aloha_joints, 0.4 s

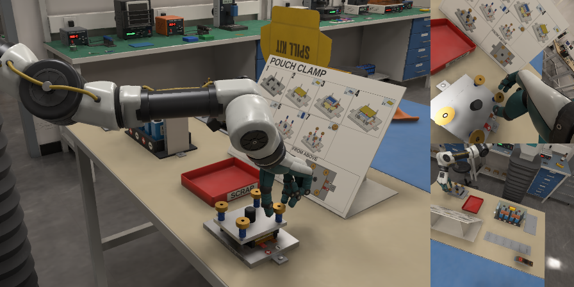R joints 42 39 43 52 -63 -43, 543 -567 77, 0 0 -100, 99 17 0, 41, tips 15 19 124, 23 74 125, 6 75 125, -10 40 66, -22 39 60. Torso joints 415. Base. Camera 48 -1098 514, 50 77 -40, 83 -55 -1
[0.736, 0.687, 0.750, 0.911, -1.100, -0.752, 0.43, 0.015, 0.019, 0.124, 0.023, 0.074, 0.125, 0.006, 0.075, 0.125, -0.010, 0.040, 0.066, -0.022, 0.039, 0.060, 0.415, 0.000, 0.000, 0.000]

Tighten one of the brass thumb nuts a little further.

[0.741, 0.683, 0.732, 0.912, -1.090, -0.764, 0.43, 0.015, 0.019, 0.124, 0.023, 0.075, 0.126, 0.006, 0.075, 0.125, -0.010, 0.040, 0.067, -0.021, 0.039, 0.060, 0.415, 0.000, 0.000, 0.000]
